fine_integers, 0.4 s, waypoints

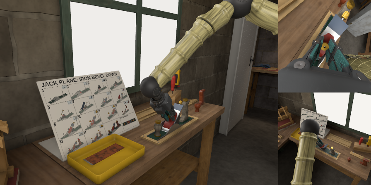R 781 -266 78, -35 -61 -71, -93 27 23, 19. Base. Camera 773 658 426, 16 -95 -26, -98 -18 3
78055,-26553,7757,15203,-18383,3413,1872,0,0,0

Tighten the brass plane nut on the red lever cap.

78074,-26564,7722,5783,-24247,7583,919,0,1,-1
